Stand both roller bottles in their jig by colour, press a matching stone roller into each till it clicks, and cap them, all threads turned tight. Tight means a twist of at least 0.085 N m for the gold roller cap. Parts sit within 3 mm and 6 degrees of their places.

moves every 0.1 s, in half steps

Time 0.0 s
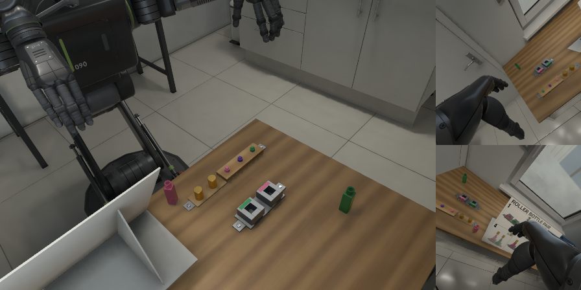C543 R422588379500600500561500420096t515488623i521606624m504606625r487607622l472604602e338561366 L514581440500600500439500580096t515512623i521394624m504394625r487393622l472396602e515575524

R499498501 L497498500
B504499495
R497498500 B514497481
L499498499 B528494462
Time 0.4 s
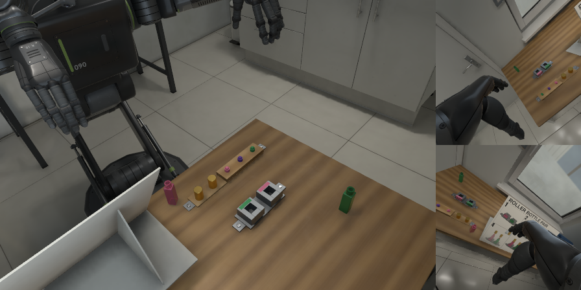C543 R420587378500600500559500419096t515488623i521606624m504606625r487607622l472604602e336561365 L514581436500600499441501581096t515512623i521394624m504394625r487393622l472396602e516575519

B539492447
B547490438
B548489437
B543490442
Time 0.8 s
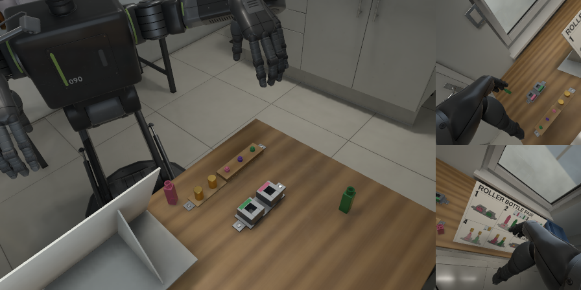C543 R409588354500600501545501410096t515488623i521606624m504606625r487607622l472604602e323562357 L511582396500600501455499590096t515512623i521394624m504394625r487393622l472396602e527575479

B535492453
B522495470
hold
hold
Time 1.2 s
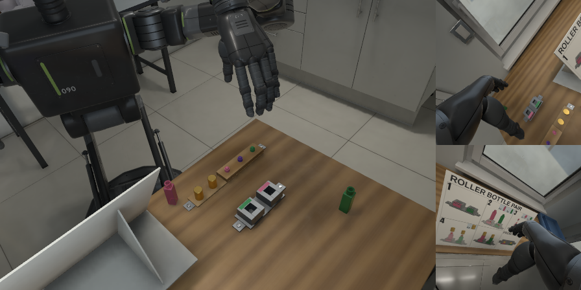C543 R399588342500600500536500407096t515488623i521606624m504606625r487607622l472604602e315561354 L505581375500600501464499593096t515512623i521394624m504394625r487393622l472396602e529575456

hold
L501500498
hold
hold
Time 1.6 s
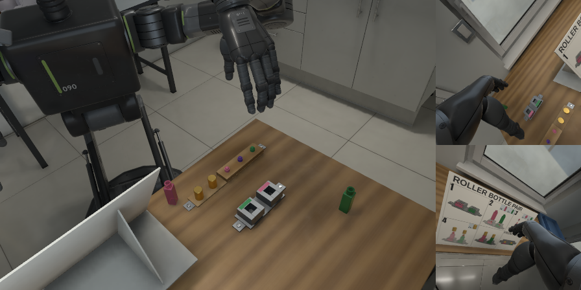C543 R400588343500600500536500407096t515488623i521606624m504606625r487607622l472604602e315561354 L505581375500600500464500593096t515512623i521394624m504394625r487393622l472396602e529575456

hold
hold
hold
hold
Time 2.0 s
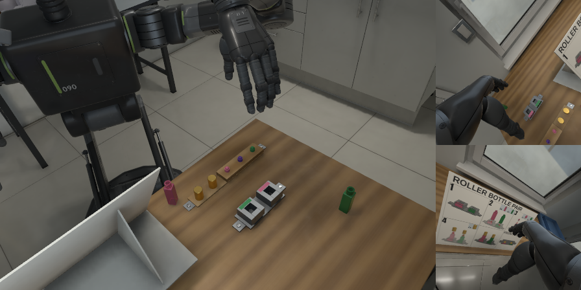C543 R399588343500600500536500407096t515488623i521606624m504606625r487607622l472604602e315561354 L505581376500600500464500593096t515512623i521394624m504394625r487393622l472396602e529575456

hold
hold
Li499500500m500510500r500504501
Li497500500m500534493r500524499l501512505
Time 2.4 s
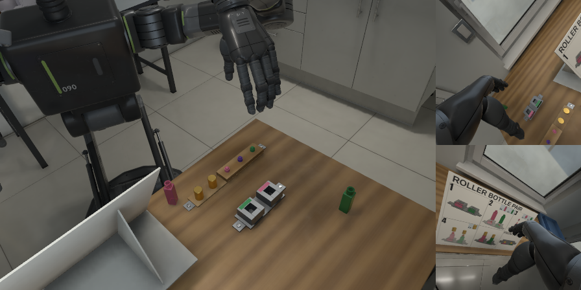C543 R400588343500600500536500407096t515488623i521606624m504606625r487607622l472604602e315561354 L505581376500600500464500593096t515512623i520394624m504401625r488396622l472396602e529575456

Li495500500m501555471r501557481l504543504
Li495500500m502548457r502559455l507562480
Lm502525462r503537450l505549456
Lr501510469l502521458
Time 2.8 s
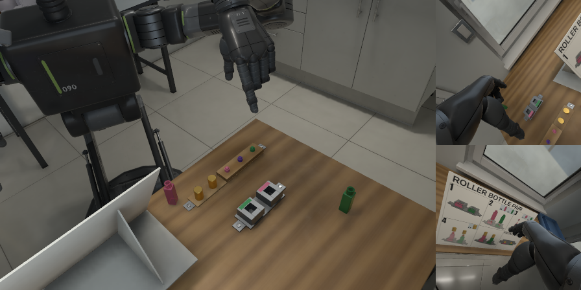C543 R400588343500600500536500407096t515488623i521606624m504606625r487607622l472604602e315561354 L505581376500600500464500593072t515512623i515395624m506456581r490461575l478462574e529575456

Lm500502493r501501490l500501477
Lm500501495r500500498l501499495
Lr500499495l501499497
hold
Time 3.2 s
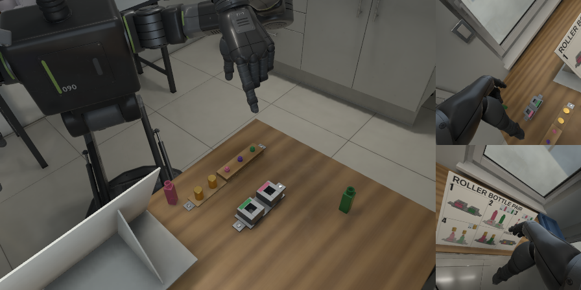C543 R400588343500600500536500407096t515488623i521606624m504606625r487607622l472604602e315561354 L505581376500600500464500593072t515512623i515395624m506457575r490460569l479461562e529575456

L495500501t500497501i500508502
L481514500500506500500t500492502i500514502l500500499
L465532500500512500500t500489501i500516501
L448552497500518500500t500488500i500512500
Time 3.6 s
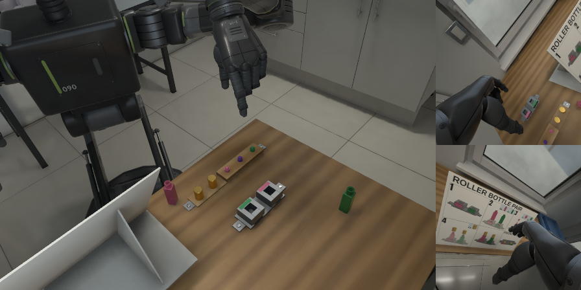C543 R400588343500600500536500407096t515488623i521606624m504606625r487607622l472604602e315561354 L501586375500600500469500595054t515502625i515411626m506457574r490460566l479461560e529576456

L435564496500522500500t500490500i500510500
L426572495500524500500t500489500i500510500
L426574495500526500500t500488500i500505500
L424576494500526500500t500494500i500501500
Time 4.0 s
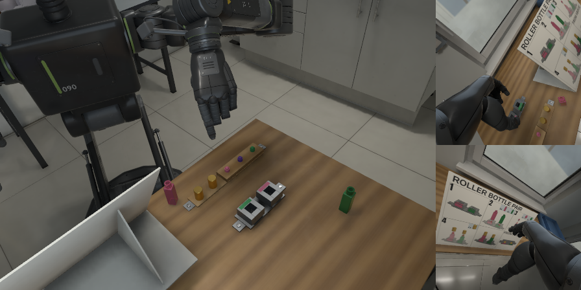C543 R399588343500600500536500407096t515488623i521606624m504606625r487607622l472604602e315561354 L487601374501600501485500599035t515489625i515420626m506457574r490460566l479461560e530581455

L426578495499526502500t500492500i501510499m500500499r500500499l500500499
L426576495499526502500t500501500i500502500m500499500r500500501l501500500e496526479
L428576496499526502500t500497500r500500501e494526475
L426576495500526500500m500500501e494530468
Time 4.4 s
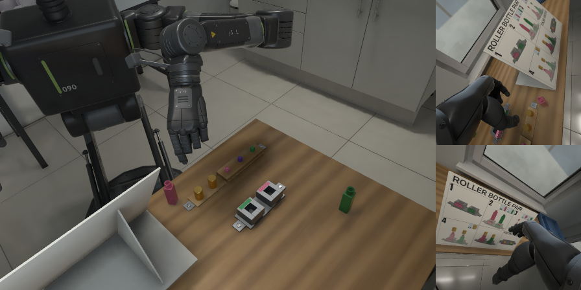C543 R399588343500600500536500407096t515488623i521606624m504606625r487607622l472604602e315561354 L474614373500600500501500600032t515487625i515423625m506456574r490460566l479461559e529587451

L430578495500526500500e492532467
L439572496500522500500
L450562498499518502500
L465542500497514501500
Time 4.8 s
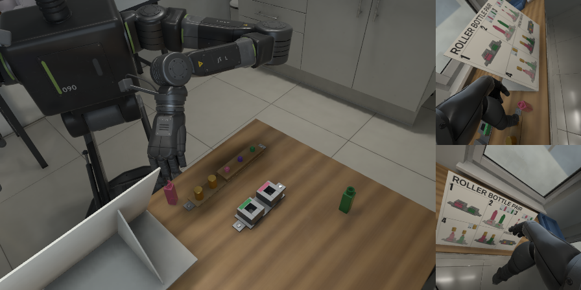C543 R399588343500600500536500407096t515488623i521606624m504606625r487607622l472604602e315561354 L461630372500600500518500598030t515484625i515422626m506457575r490460566l479461560e527593445

L478528501498510499500
L490516501
L496506500500502500500
L500500500
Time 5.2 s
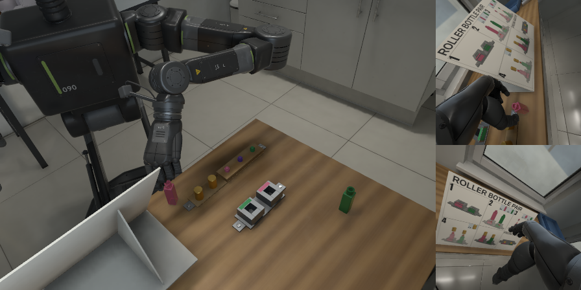C543 R399588343500600500536500407096t515488623i521606624m504606625r487607622l472604602e315561354 L459633371500600500522500598030t515484625i515422626m506457575r490460566l479461560e527595443

hold
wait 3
L498496503
hold
hold
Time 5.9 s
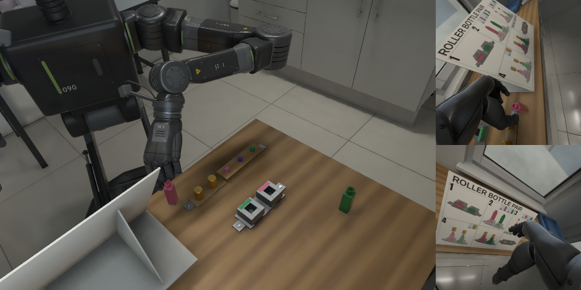C543 R399588343500600500536500407096t515488623i521606624m504606625r487607622l472604602e315561354 L459633372500600500521500598030t515484625i515422626m506457575r490460566l479461560e527595443

hold
L502518501t500497500i500503500
L502540501t500494500i500505500
L502552501i500505500
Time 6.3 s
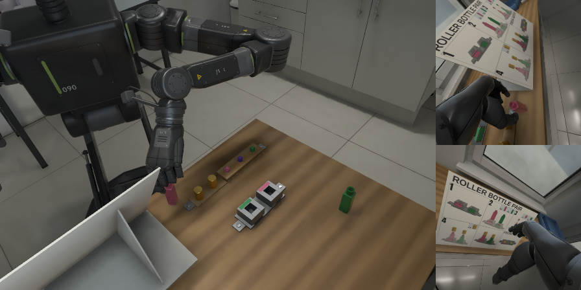C543 R399588343500600500536500407096t515488623i521606624m504606625r487607622l472604602e315561354 L459637372500600500521500598026t515482625i515425626m506457575r490460566l479461560e527597444

L502548501t500495500i500505500
L502532501t500495500i500505500
L499518502t500495500i500506500
Lt500495500i500506500
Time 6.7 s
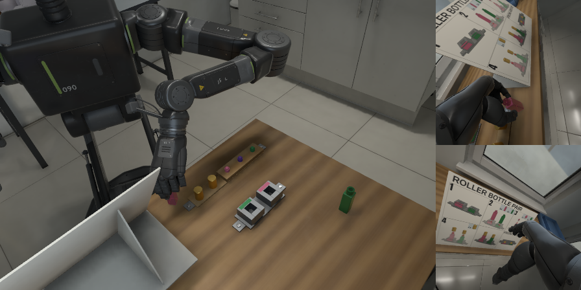C543 R399588343500600500536500407096t515488623i521606624m504606625r487607622l472604602e315561354 L460645372500600500521500598016t516475625i515432626m506457575r490460566l479461560e526601445

Lt500495500i500506500
Lt499495500i500506500
Lt499495500i500506500
Lt499495500
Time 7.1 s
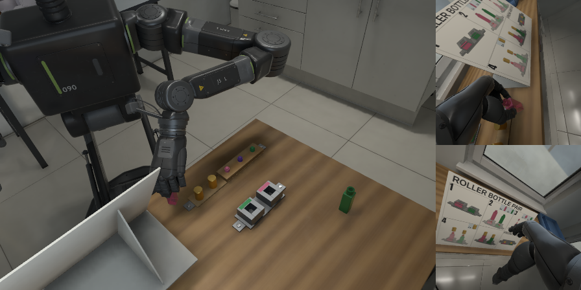C543 R399588343500600500536500407096t515488623i521606624m504606625r487607622l472604602e315561354 L460645371500600500521500598009t515471625i515437626m506457575r490460566l479461560e526601445

Lt501493498i501507498m500500499r500500499
Lt502483494i503518493m500500497r500500497l500500498
Lt503474489i505527488l500500497
Lt503472488i505527487m500500497r500500497
Lt503471488i505527488m500500497r500500497l501500497
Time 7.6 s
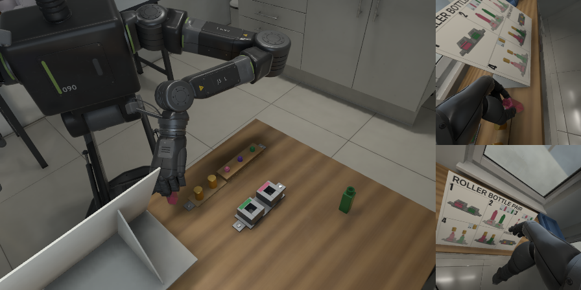C543 R399588343500600500536500407096t515488623i521606624m504606625r487607622l472604602e315561354 L460645371500600500522500598006t515469624i516439625m506456572r490460563l479461557e526601445

Lm500500497r500500497
L502484501502496501500m500500497r500500497l501499498
L503458502502490504500t504472489m500500497r500500497l500500498
L516436500504480505500
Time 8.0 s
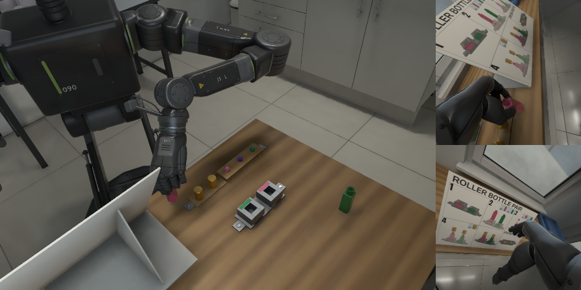C543 R399588343500600500536500407096t515488623i521606624m504606625r487607622l472604602e315561354 L460642372499600501519499598006t515469624i516439626m506456568r490460560l479460554e526600445

L538424500508470507500m500500497r500499497l500500498e506458506
L562430498511464509500
L580444499511462509500m500500497
L592466499510462511500m500499498r499499499l500499499
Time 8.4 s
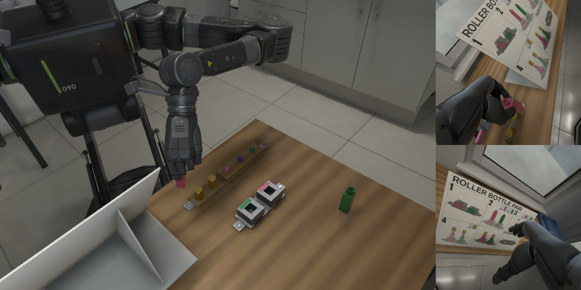C543 R399588343500600500536500407096t515488623i521606624m504606625r487607622l472604602e315561354 L468630371494600505500495600006t515469624i516439625m506456565r490459557l479460552e528593449

L599478499510462511500
L602488499507462511500
L599494499507462511500m500499499r500498499l500499499
L600502500507460511500
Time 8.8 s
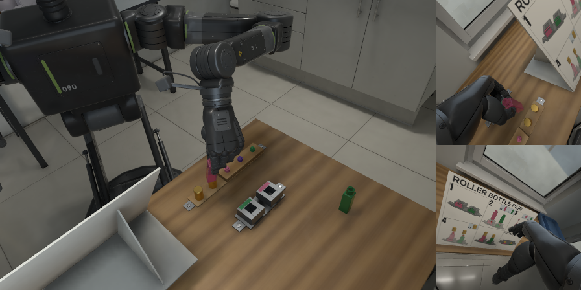C543 R400588343500600500536500407096t515488623i521606624m504606625r487607622l472604602e315561354 L490626371483598508471487595007t515469624i516439625m507455563r490458556l478459551e530591458

L599506499507462511500
L600512500504462512500
L599516499502462513500e502496532
L591520501502464513500
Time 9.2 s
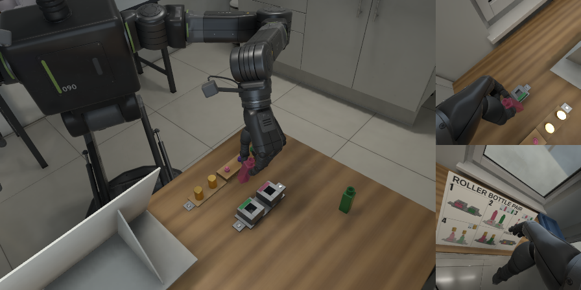C543 R400588343500600500536500407096t515488623i521606624m504606625r487607622l472604602e315561354 L507628371473596507452480585007t515469624i516439625m507454562r490457556l478458551e530591464

L581520502501468510500
L559520503502474508500
L538516502500482504500
L518512501501490503500
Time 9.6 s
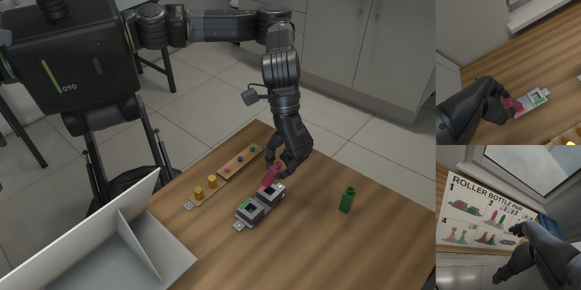C543 R400588343500600500536500407096t515488623i521606624m504606625r487607622l472604602e315561354 L522632371465594502437475573007t515469624i516439625m507454562r490457556l478458551e530591467

L506506501500496500500
hold
hold
hold
hold
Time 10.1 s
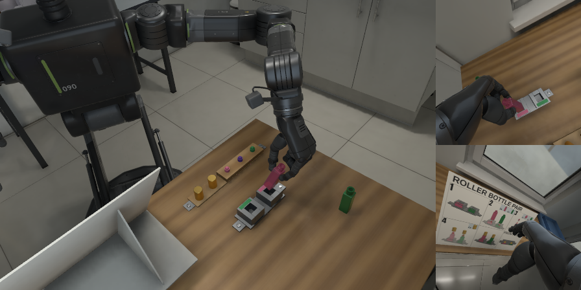C543 R400588343500600500536500407096t515488623i521606624m504606625r487607622l472604602e315561354 L524634370464593501435475571007t515469624i516439625m507454562r490457556l478458551e530592467

Lt505472489
hold
L496496500
hold
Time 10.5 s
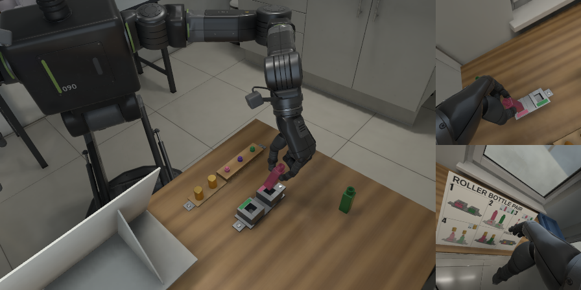C543 R400588343500600500536500407096t515488623i521606624m504606625r487607622l472604602e315561354 L524634370464593501435475571007t516469624i516439625m507454562r490457556l478458551e530592467

hold
hold
L499498502500498500500
L497502501501496498500
L496506502502494497500
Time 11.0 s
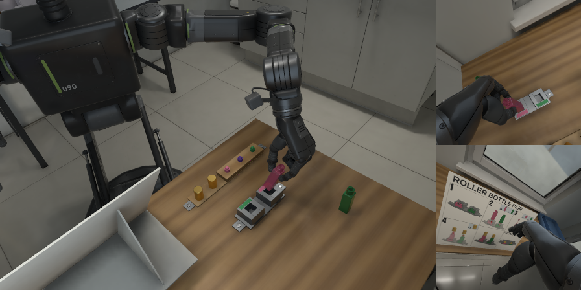C543 R400588343500600500536500407096t515488623i521606624m504606625r487607622l472604602e315561354 L524634370465594500433475570007t516469624i516439625m507454562r490457556l478458551e530592467

L496508502502492497500
L496510502
L497510501
L499510502
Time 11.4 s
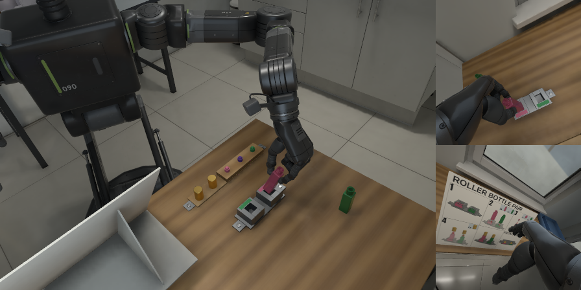C543 R400588343500600500536500407096t515488623i521606624m504606625r487607622l472604602e315561354 L523637370466594500431475568007t516469624i516439625m507454562r490457556l478458551e530592466

L501506503
L501502505
L504498505
L505498503
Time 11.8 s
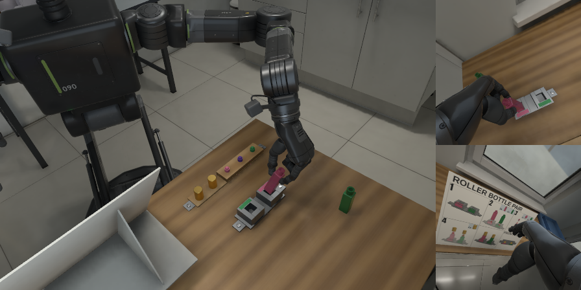C543 R400588343500600500536500407096t515488623i521606624m504606625r487607622l472604602e315561354 L524638371466594500431475568007t516469624i516439625m507454562r490457556l478458551e530592467

L504496500500500496500
L502496497500500488500
L493496496501500479500
L488496497499500474500
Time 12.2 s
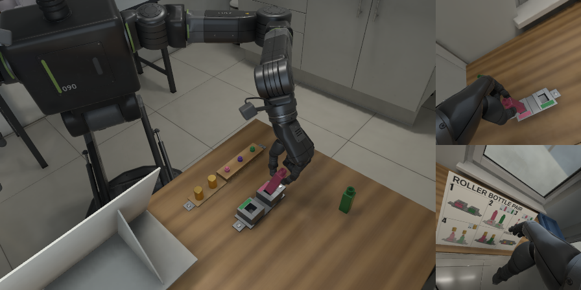C543 R400588343500600500536500407096t515488623i521606624m504606625r487607622l472604602e315561354 L524638371474597501429481568007t516469624i516439625m507454562r490457556l478458551e530592466

L484498500500500469500
L484500500499500471500
L484500500501500472500
L484502500500498477500
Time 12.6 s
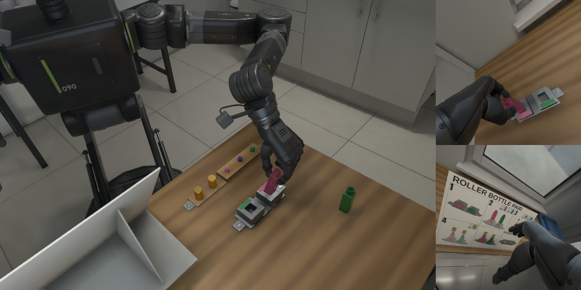C543 R399588343500600500536500407096t515488623i521606624m504606625r487607622l472604602e315561354 L522638371493600501427494568007t516469624i516439626m507454562r490457556l478458551e530593464

L486504501498498480500
L487504502498500485500
L490506501499500490500
L493508500
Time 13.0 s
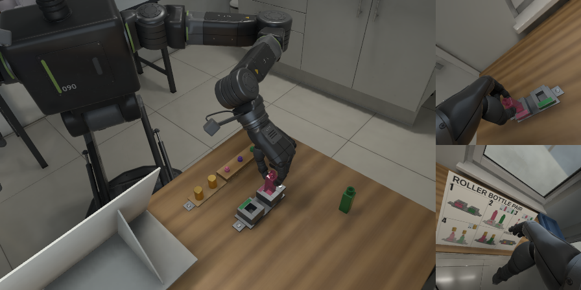C543 R399588343500600500536500407096t515488623i521606624m504606625r487607622l472604602e315561354 L520640370501600500427501568007t516469624i516439626m507454562r490457556l478458551e530594462

L495510501
L495510501e501496498
L495510501
L496508502
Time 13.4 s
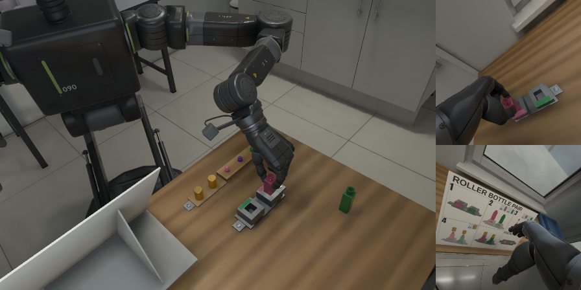C543 R400588343500600500536500407096t515488623i521606624m504606625r487607622l472604602e315561354 L520642370501600500426501568007t516469624i516439626m507454562r490457556l478458551e530594462

L496508502
L497506501
L497502501
hold
hold
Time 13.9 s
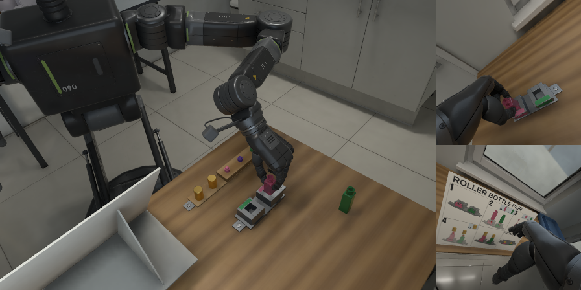C543 R400588343500600500536500407096t515488623i521606624m504606625r487607622l472604602e315561354 L520643371502600500426501568007t516469624i516439626m507454562r490457556l478458551e530594462

Lt503481494i503519493
L497498501t501495499i501505499
L497496501t500501500i500499500
L497492501t500501500i499499500
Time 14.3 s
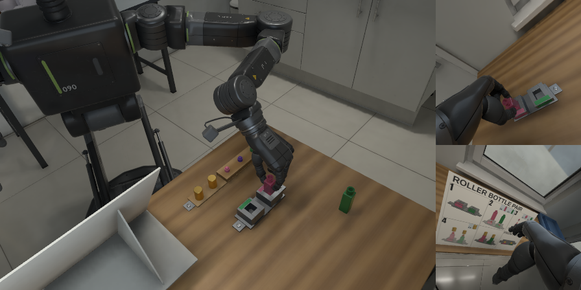C543 R400588343500600500536500407096t515488623i521606624m504606625r487607622l472604602e315561354 L519643371501600500426501568010t515470624i516437626m507454562r490457556l478458551e530594462

L499472502t500502500i499499500
L502446501i500498500
L514424497t500506499i500493499m500500502r500501502l500501501
L530416493t500511500i500489500m500502506r500503503l501503503
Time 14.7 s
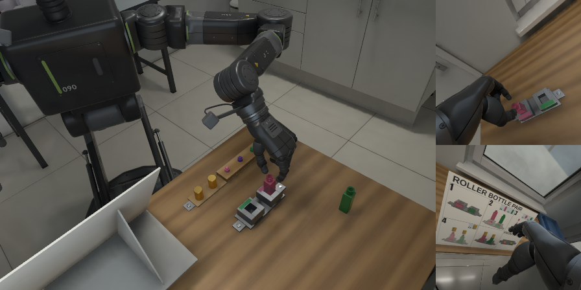C543 R400588343500600500536500407096t515488623i521606624m504606625r487607622l472604602e315561354 L520635370502600500426501568013t515473624i516434626m507454563r490457556l478459551e530592462

L560428485t500512500i499488500m500501506r500501505l501502505
L585450479t500508500m500500506r500501504
L600474474m500500506l500500502
L602492475500502500500t500501500r500500502l500499503
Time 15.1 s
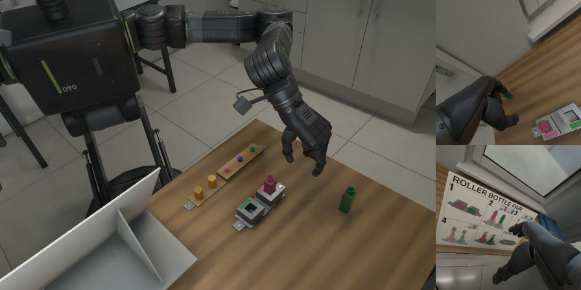C543 R400588343500600500536500407096t515488623i521606624m504606625r487607622l472604602e315561354 L538624366501600500427500568030t515484624i515423626m507456572r490459561l478461556e530590460

L603506476m500501503r500500502e499498483
L601518477500500500500r500500502l500500503e497500477
L585528479r500500502
L568534485498500499500r500500502
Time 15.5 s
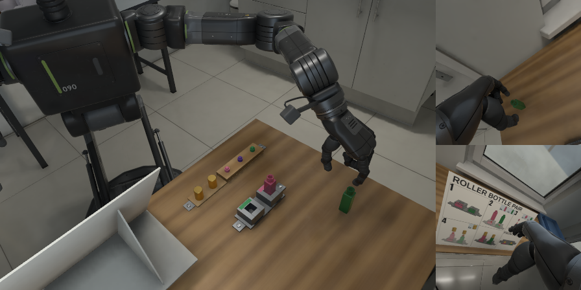C543 R400588343500600500536500407096t515488623i521606624m504606625r487607622l472604602e315561354 L555628361500600501427499568030t515485624i515422626m507457574r490459564l478461559e530590456

L543532491r500500502l501500501
L523526497498500499500
L505516499
L500506500
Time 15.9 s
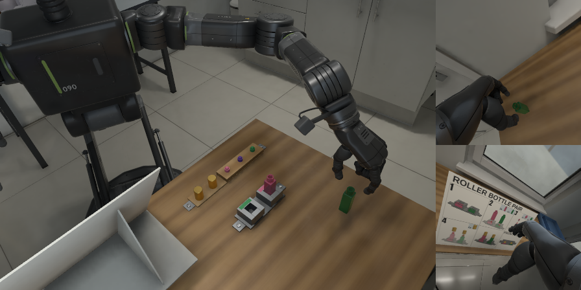C543 R400588343500600500536500407096t515488623i521606624m504606625r487607622l472604602e315561354 L562633360500600500427500568030t515484624i515422626m507457574r490459566l479461560e529592455

hold
L497498501
L497498501
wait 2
L497518501t500495500i500506500
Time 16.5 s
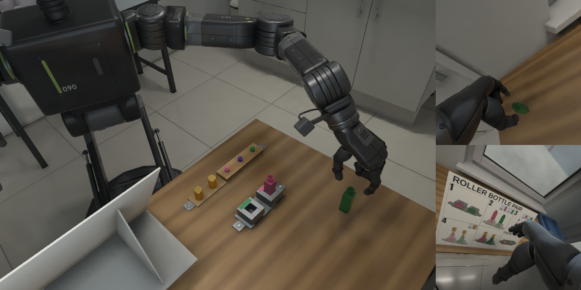C543 R400588343500600500536500407096t515488623i521606624m504606625r487607622l472604602e315561354 L562634360500600500427500568030t515484624i515423626m507457574r490459566l479461560e529592455

L498538503500502500500
L498550503t500495500i500506500
L501544503500502500500t500496500i500507500
L499530502t500496500i500506500
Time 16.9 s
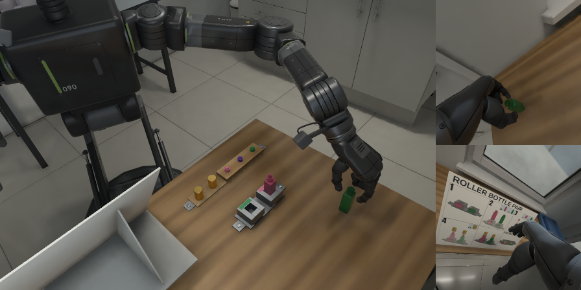C543 R400588343500600500536500407096t515488623i521606624m504606625r487607622l472604602e315561354 L562644360500600500428500569019t515478624i515431626m507457574r490459566l479461560e529595455

L497514501t500496500i500507500
L497502501t500496500i501507500
L497498501t500496500i501507500
Lt500496500i501507500
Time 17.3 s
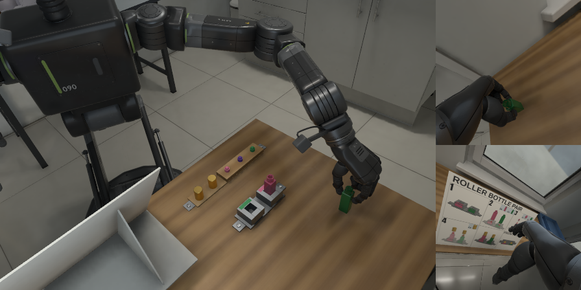C543 R400588343500600500536500407096t515488623i521606624m504606625r487607622l472604602e315561354 L562645360500600500428500569011t515474624i516439626m507457574r490459566l479461560e529596455

Lt499495500i500507500
Lt500495499i501507498
Lt501485495i502517493m500500498r500500498l500500498
Lt503474491i505525488m500500497r500500497
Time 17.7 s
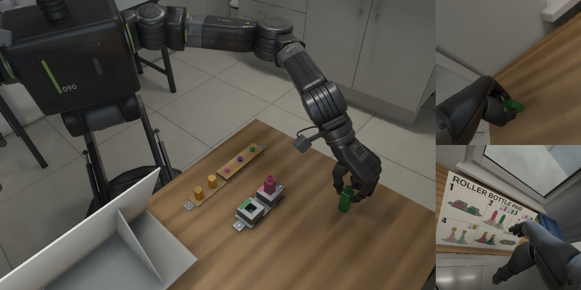C543 R400588343500600500536500407096t515488623i521606624m504606625r487607622l472604602e315561354 L562645360500600500428500569009t515473624i516442626m507457573r490459565l479461559e529596455

Lt503471489i505527487m500500497l501500497
Lt503470489i505527487m500500497r500500497
Lm500500497r500500497l501500497
Lm500500497
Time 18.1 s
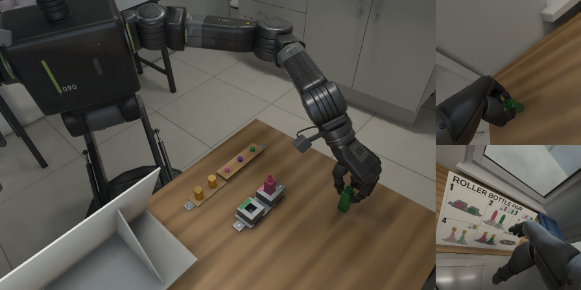C543 R400588343500600500536500407096t515488623i521606624m504606625r487607622l472604602e315561354 L562645360500600500428500569007t514472624i517442626m507456569r490459561l479461556e529596455

L493486500t505471489m500500497r500500497l500500498
L486470501501500503500m500500497l500500498
L465458500499500509500
L438460498499502513500m500500497r500499498l500499498
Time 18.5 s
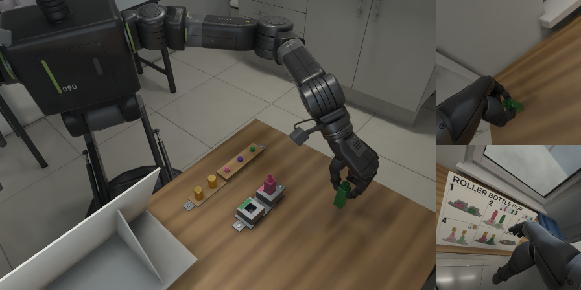C543 R400588343500600500536500407096t515488623i521606624m504606625r487607622l472604602e315561354 L557640360496600500428497569007t514472624i517442626m507456566r490460559l479460553e529595455

L415466497499502518500e502486504
L408472498500502519500
L402476499501502522500m500499499r499499499l500499499
L401480498501502522500
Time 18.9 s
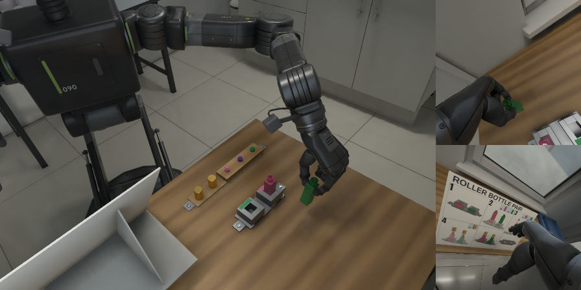C543 R400588343500600500536500407096t515488623i521606624m504606625r487607622l472604602e315561354 L539635359483599500430488570008t514472624i517442626m507456563r490458557l478459552e530593456

L401482498501502522500
L402484496499502521500t506471490m500499499r500499499l500499499
L408490498500502519500
L418496500501502517500e498498487
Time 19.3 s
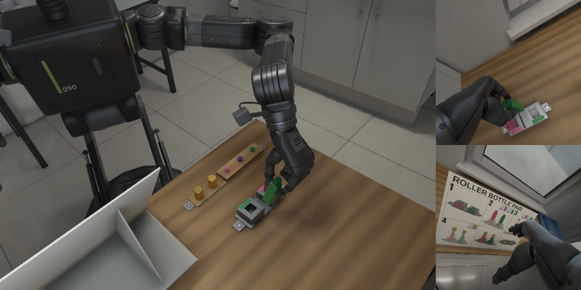C543 R400588343500600500536500407096t515488623i521606624m504606625r487607622l472604602e315561354 L519633359470595500433479571008t516472624i517442626m507455562r490457556l478458551e529593455

L436500498501502514500
L456502499501500510500
L474504501
L488504500501500503500
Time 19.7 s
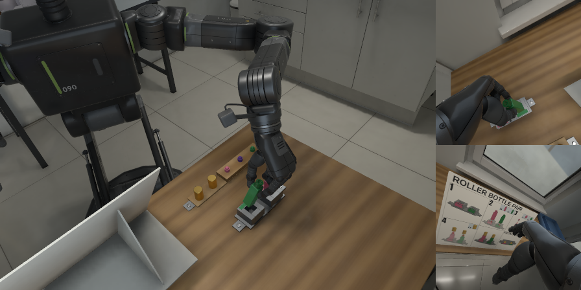C543 R400588343500600500536500407096t515488623i521606624m504606625r487607622l472604602e315561354 L511634359465594501434475571008t516472624i517442626m507455562r490457556l478458551e529593453

hold
hold
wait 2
L499498502
L502504501502500501500
